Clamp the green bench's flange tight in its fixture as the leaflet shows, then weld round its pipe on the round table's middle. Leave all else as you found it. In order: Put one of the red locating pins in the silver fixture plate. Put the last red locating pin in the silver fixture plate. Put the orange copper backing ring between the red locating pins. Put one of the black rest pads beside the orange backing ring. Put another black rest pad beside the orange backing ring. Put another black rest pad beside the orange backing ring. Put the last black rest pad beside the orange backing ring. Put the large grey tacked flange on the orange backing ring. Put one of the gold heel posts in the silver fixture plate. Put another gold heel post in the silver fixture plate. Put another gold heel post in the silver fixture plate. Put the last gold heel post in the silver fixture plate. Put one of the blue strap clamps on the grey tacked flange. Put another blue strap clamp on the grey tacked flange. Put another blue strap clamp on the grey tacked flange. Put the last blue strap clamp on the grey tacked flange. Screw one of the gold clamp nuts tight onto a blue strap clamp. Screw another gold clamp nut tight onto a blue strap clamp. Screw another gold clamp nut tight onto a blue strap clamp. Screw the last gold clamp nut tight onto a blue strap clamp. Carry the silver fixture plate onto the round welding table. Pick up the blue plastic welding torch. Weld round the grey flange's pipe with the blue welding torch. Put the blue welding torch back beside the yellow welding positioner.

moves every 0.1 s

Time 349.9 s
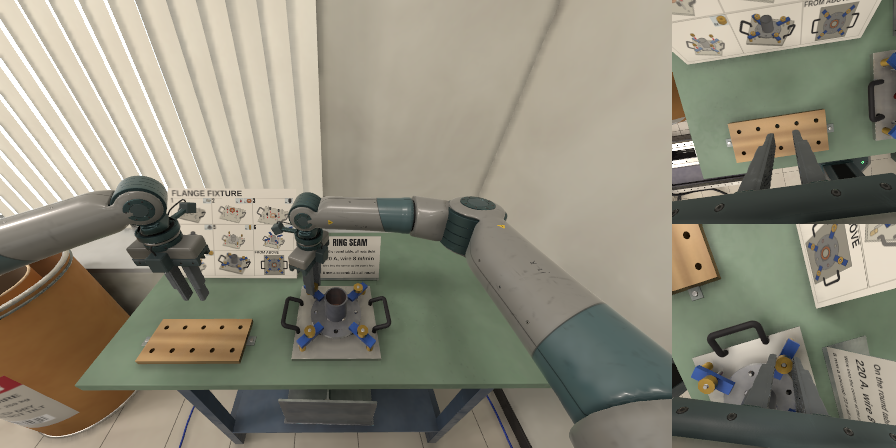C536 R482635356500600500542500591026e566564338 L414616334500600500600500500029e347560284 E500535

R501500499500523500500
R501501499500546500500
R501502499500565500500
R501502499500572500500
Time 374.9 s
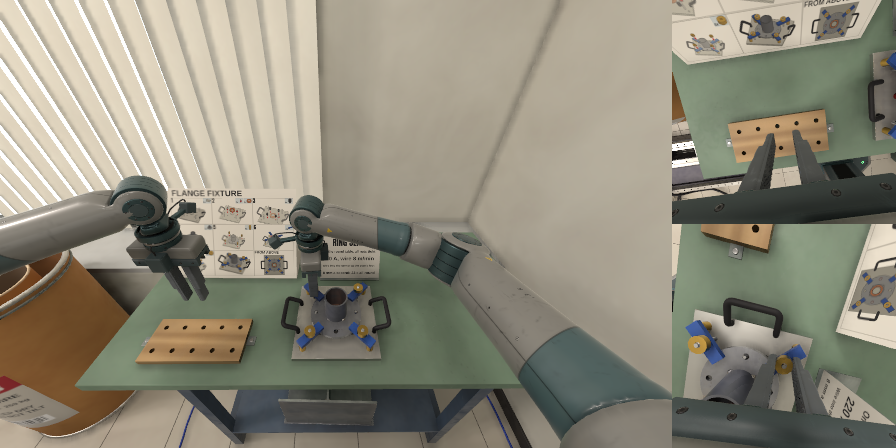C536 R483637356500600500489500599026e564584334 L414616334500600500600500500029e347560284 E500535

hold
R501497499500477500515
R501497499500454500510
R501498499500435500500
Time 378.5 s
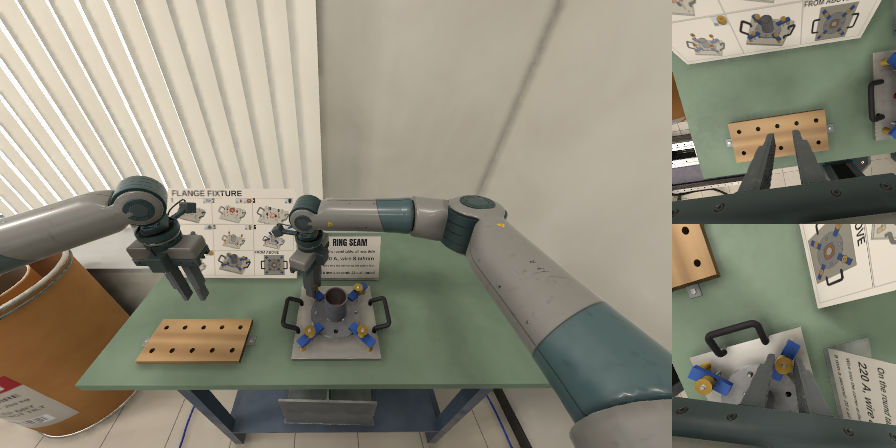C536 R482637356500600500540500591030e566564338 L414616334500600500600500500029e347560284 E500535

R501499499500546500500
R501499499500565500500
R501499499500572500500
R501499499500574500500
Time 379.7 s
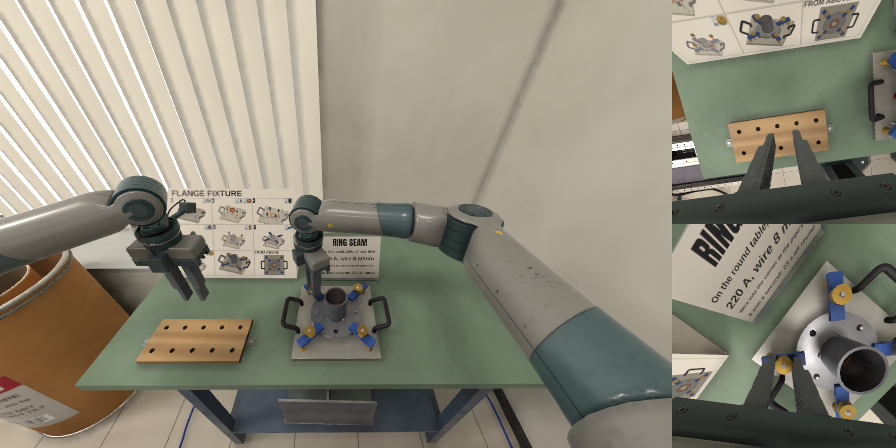C536 R483637356500600500542500409026e566568337 L414616334500600500600500500029e347560284 E500535

R501499499500530500500
hold
hold
hold
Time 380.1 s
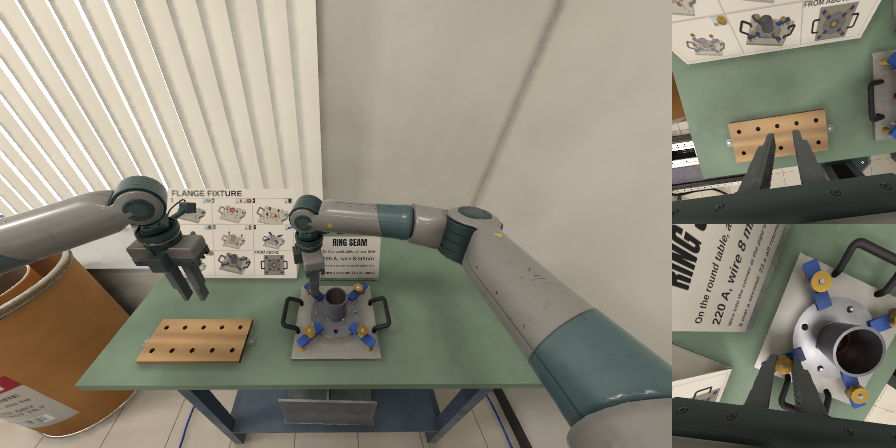C536 R483637356500600500526500403025e566569337 L414616334500600500600500500029e347560284 E500535

hold
R500499499500515500500
R500499499500529500500
R500499499500541500500
R500499499500546500500
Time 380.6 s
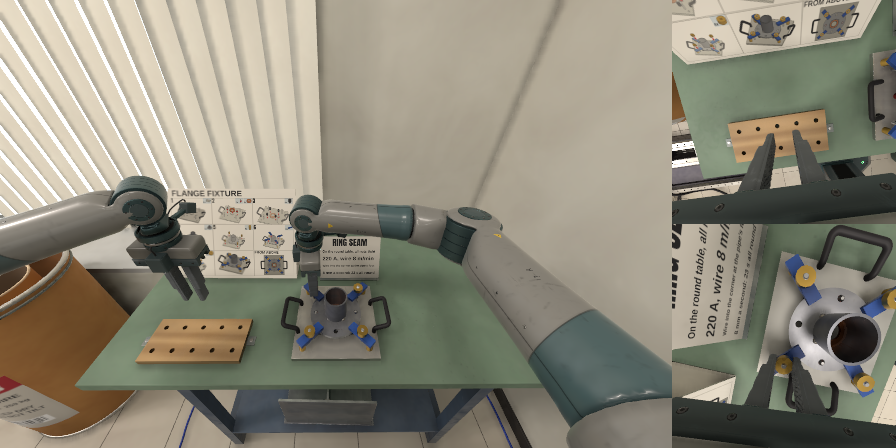C536 R482637356500600500503500400025e565570337 L414616334500600500600500500029e347560284 E500535

R500499499500548500500
R500499499500547500500
R501499499500496500500
hold
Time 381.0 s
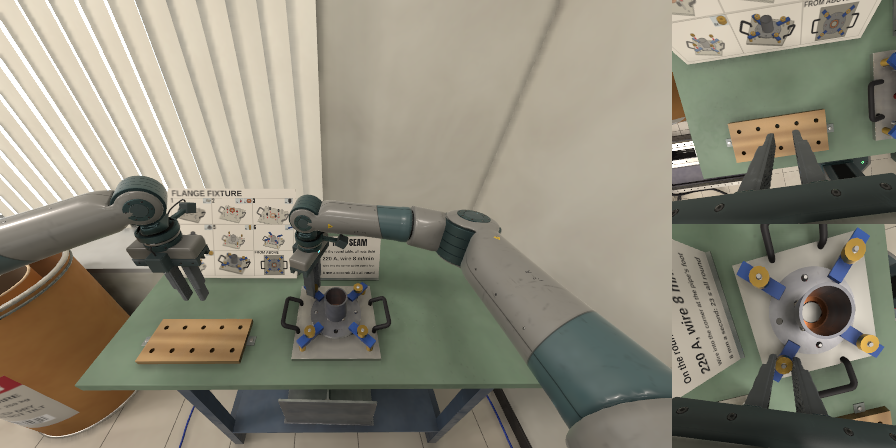C536 R482637356500600500461500408025e565571337 L414616334500600500600500500029e347560284 E500535

hold
hold
hold
R501499499500518500500 L504494499500500497500
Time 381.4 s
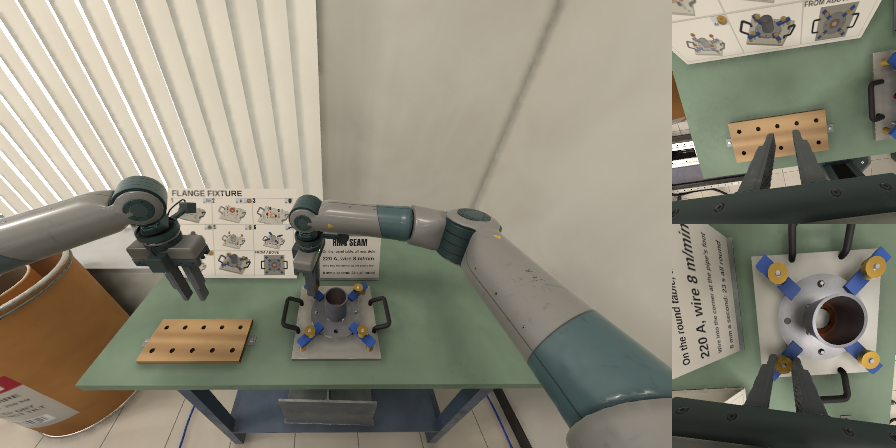C536 R483637356500600500480500402025e565571337 L414616334500600500600500500029e347560284 E500535

R501499499500540500500 L508490500500500494503
R501499499500557500500 L516488501500500490500
R501499499500561500500 L525491502500500486500
R501499499500552500500 L538494503500500483500
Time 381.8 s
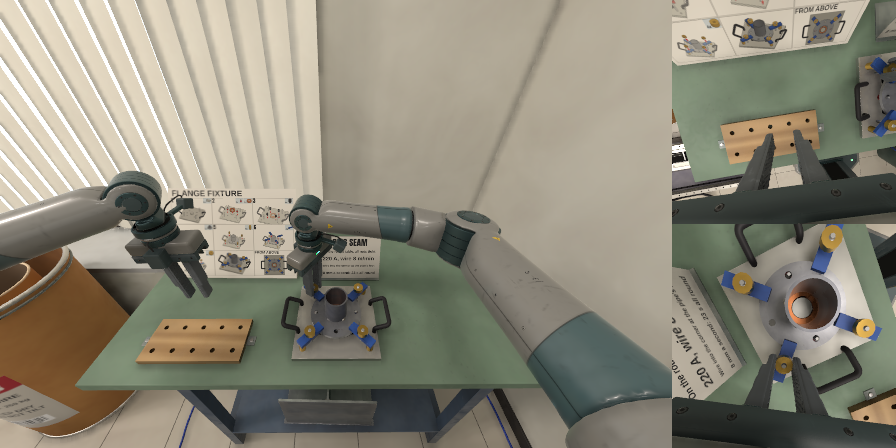C536 R483637356500600499438500421026e565572337 L418613335509600500600491500032e346560283 E500535

R501499499501540500500 L547496504500500480500
R501499499501524500500 L553497505501499478500
R501499499500513500507 L555496505501499476503
L555498505500499476500
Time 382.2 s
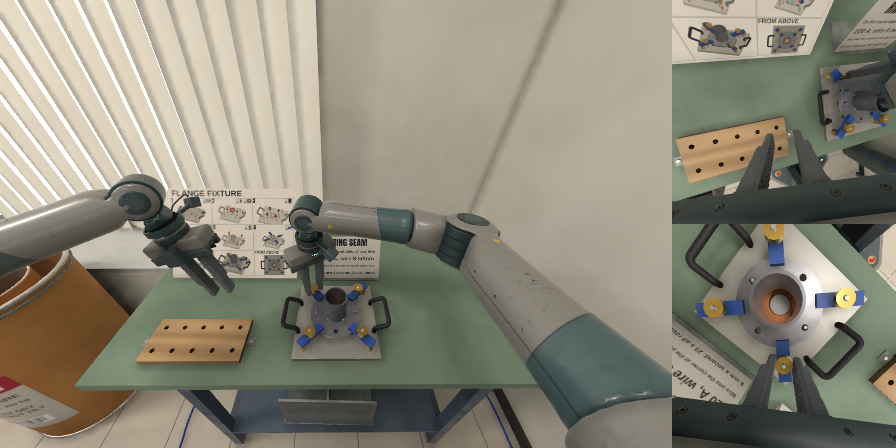C536 R482637356500600500416500447029e565573337 L433612336531595500595469501035e347563284 E500535

R501499499500499500500 L554498505500500476500
R501499499500482500500 L551502505500500476500e502517501
R501499499500463500500 L546506504501500476500e501519497
R501499499500448500500 L541517503501499480500
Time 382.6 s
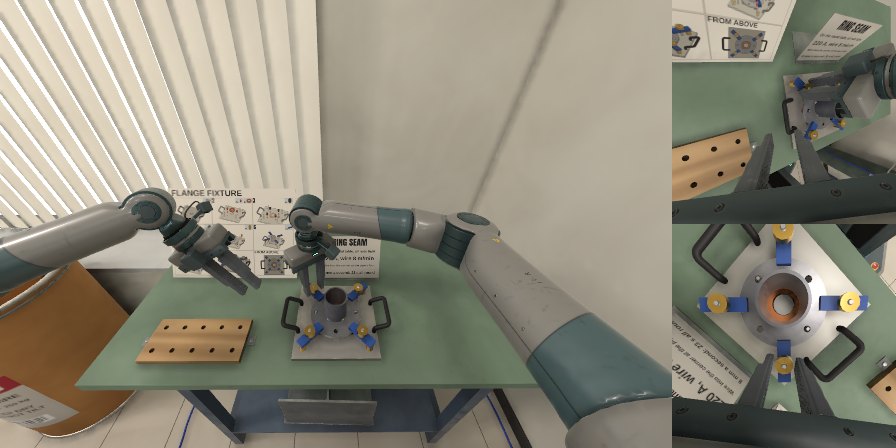C536 R483637356500600500423500436035e565573337 L449613338554584500584446501035e348568285 E500535

R501499498500441500500 L537528503501499484500
R501499498500438501500 L528541502
R501499499500438501500 L519548501500500495500
R501499500500438501500 L510543500
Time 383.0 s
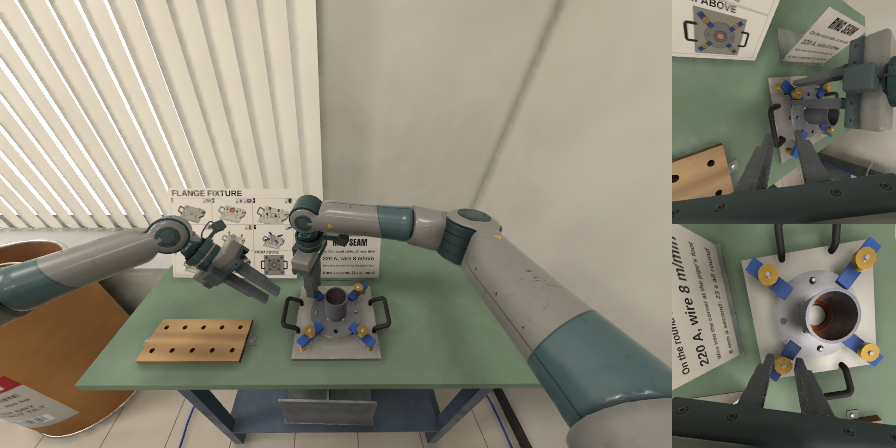C536 R483637356500600500479500402035e566570337 L459624340565576501576435501035e350577285 E500535

R501497499500441500500 L505533499
R501489499501456500500 L502518499
R501478499501472501500
R501467499503482504500
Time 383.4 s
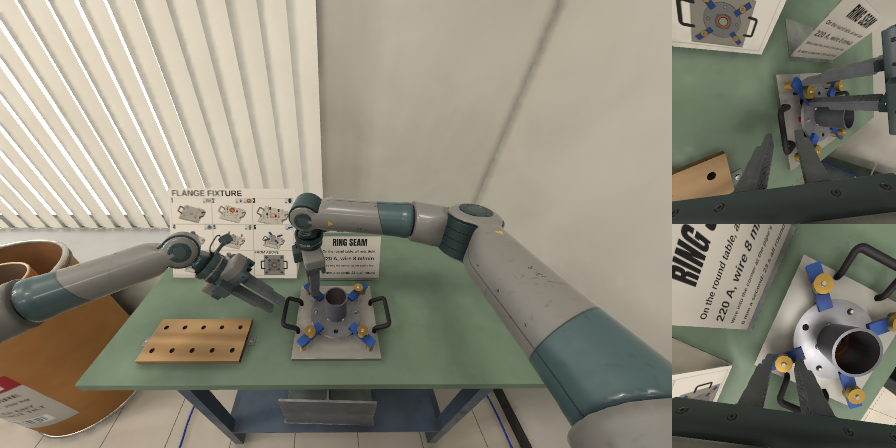C536 R483634356500600500532500405035e566567337 L460632340566575500575434501035e351581284 E500535

R502460500505483507500 L501500499
R505459499507481510500
R510461497508480511500
R516466496508479512500
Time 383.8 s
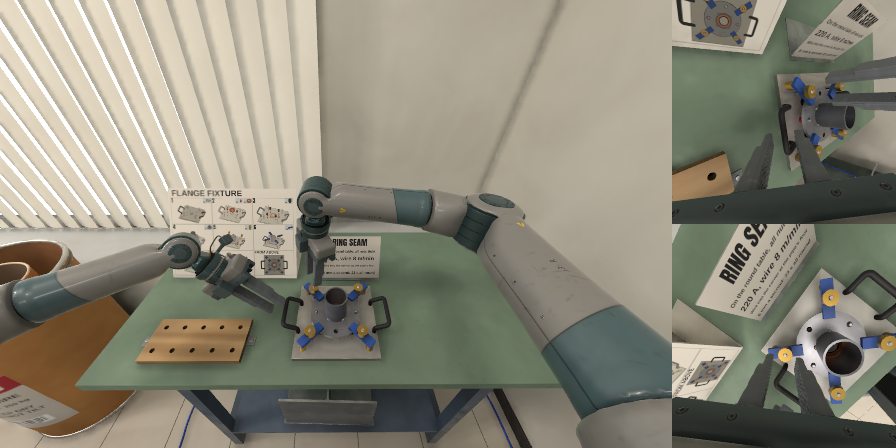C536 R483622356490599506550510414035e574562337 L460633340566575500575434501035e351581285 E500535

R522472494508478511500
R529480492508478511500
R535486490508478511500
R541491488507478512500
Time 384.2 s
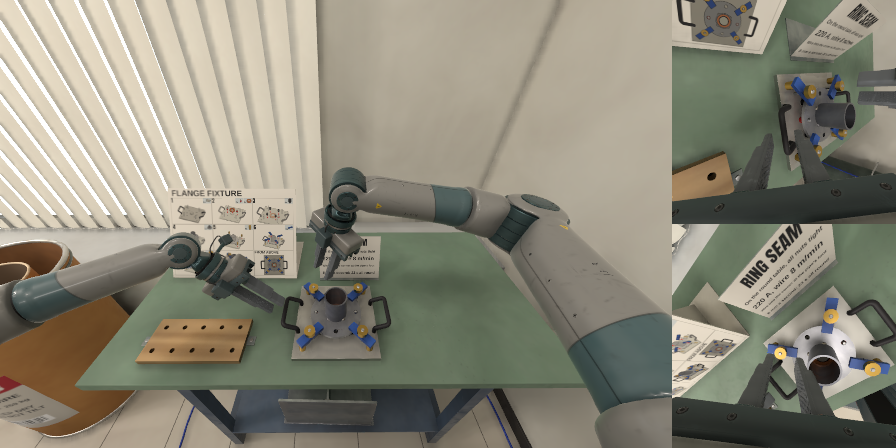C536 R491615354476596511567525430035e591562334 L459633340566575500575434501035e350581284 E500535

R544495487507478512500
R546496486507478512500
R547498485508478511500
R547498485508478511500
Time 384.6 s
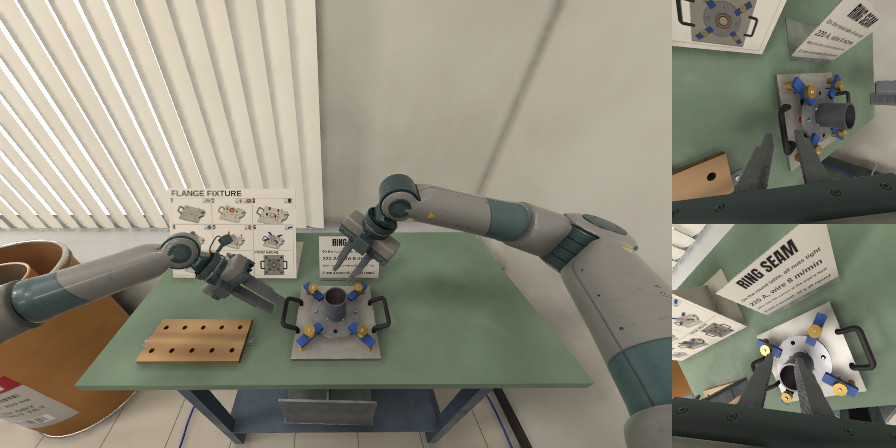C536 R505613351461591511577539450035e613567324 L459633340566575500575434501035e350581284 E500535

R547498485508478511500
R547498485508478511500
R547498485508479511500
R545500485508478511500
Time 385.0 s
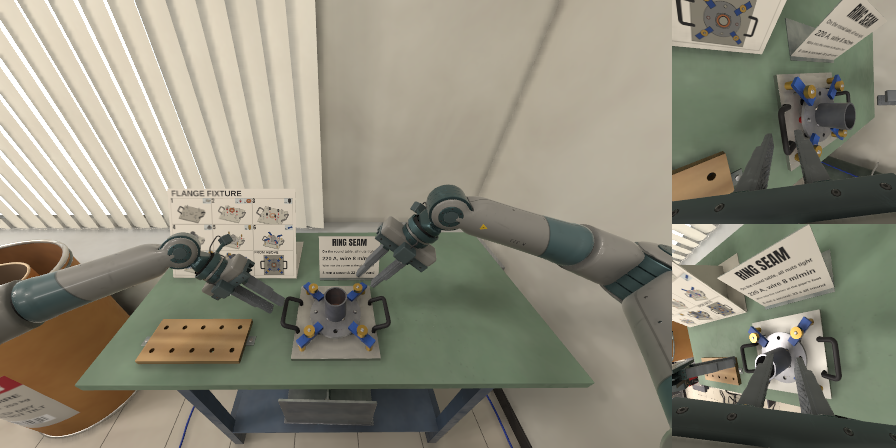C536 R520613346448585508581552474035e632572308 L459633340566575501575434501035e350581285 E500535

R542504485507478511500
R538511487507479511500
R534521488507481510500
R529536490505487507500
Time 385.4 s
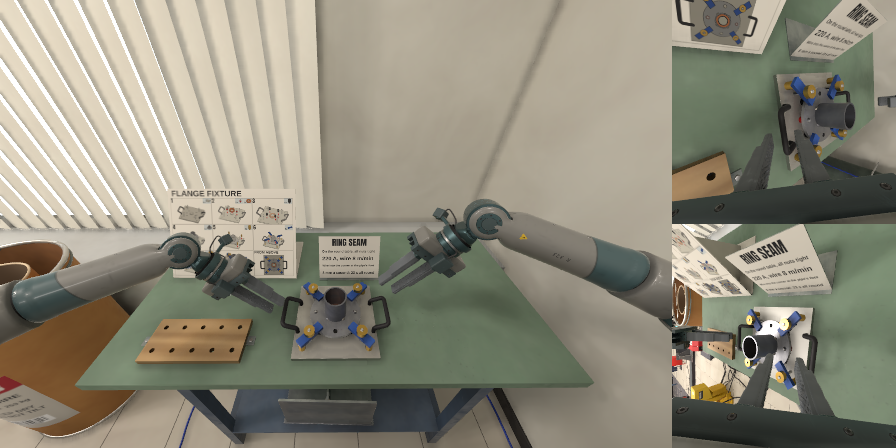C536 R532616342437578501577563497035e644576294 L459633340566576501576434501035e350581285 E500535

R522546492e513518474
R514546495e506516484
R507538497e502511492
R503523498e499509497
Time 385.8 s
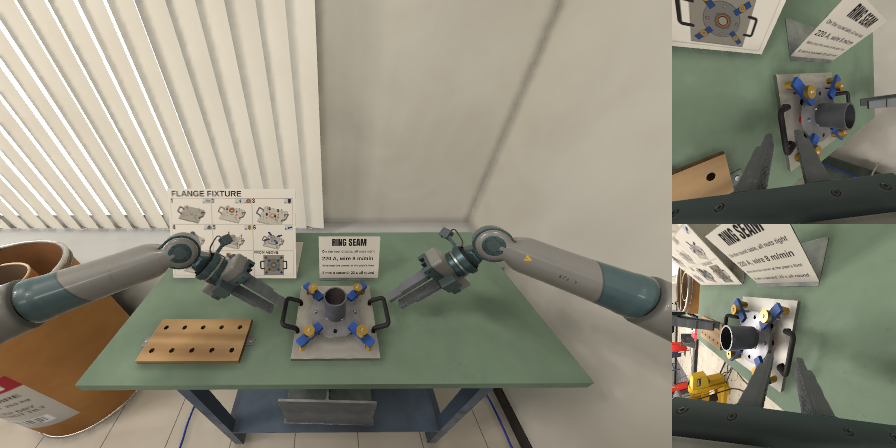C536 R538630341434575499575566503035e647581286 L459633340565576501576435501035e350581285 E500535

Re499505499
hold
hold
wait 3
R499499499
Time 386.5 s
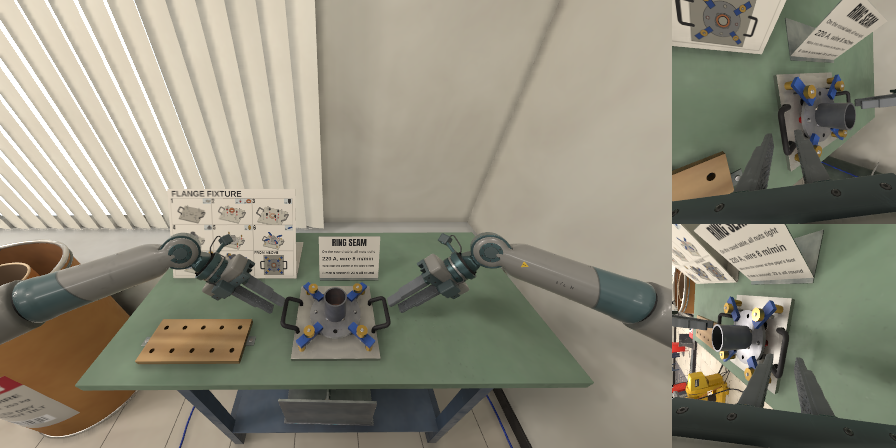C536 R539633341434575499575566503035e648583286 L459633340566576500576434501035e350581285 E500535

R498499499
hold
hold
hold
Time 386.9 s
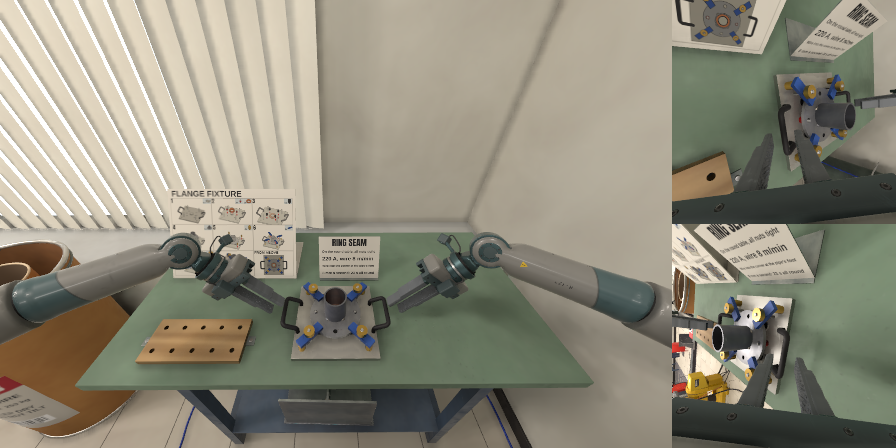C536 R538633341434575499575566503035e647583286 L459633340566576500576434501035e350581285 E500535

hold
R495504499 L504505499
R490510499500500500492 L509510499500500500492
R484517499 L514517499
R482520499500500500497 L517520500
